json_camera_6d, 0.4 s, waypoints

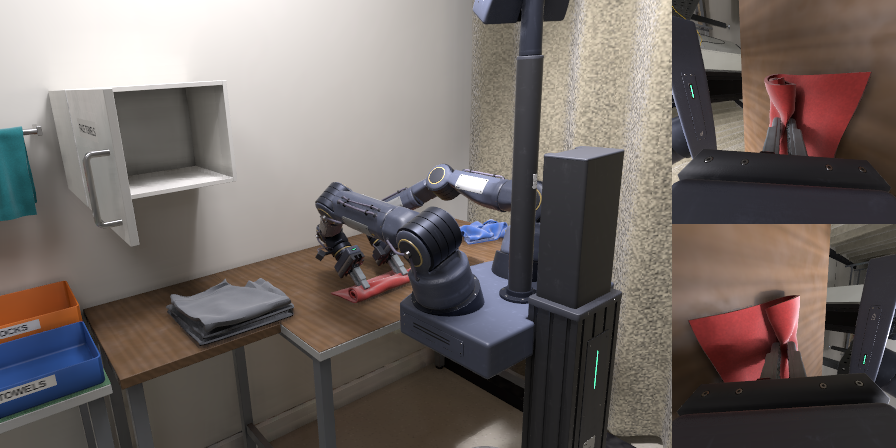R 216 161 1680, 49 77 -42, 34 -61 -72, 10. L 88 194 1590, 49 78 -40, -35 59 73, 9. Base. Camera 665, -6 -96 -28
{"right": {"position": [0.216, 0.161, 1.680], "rotation": [0.806, -0.210, 0.554, 0.337, -0.606, -0.721], "gripper": 0.010}, "left": {"position": [0.088, 0.194, 1.590], "rotation": [-0.801, 0.215, -0.559, -0.348, 0.593, 0.726], "gripper": 0.009}, "base": [0.000, 0.000, 0.000]}

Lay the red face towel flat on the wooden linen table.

{"right": {"position": [0.219, 0.155, 1.673], "rotation": [0.800, -0.215, 0.560, 0.351, -0.589, -0.728], "gripper": 0.022}, "left": {"position": [0.091, 0.188, 1.583], "rotation": [-0.801, 0.214, -0.559, -0.348, 0.592, 0.726], "gripper": 0.022}, "base": [0.000, 0.000, 0.000]}
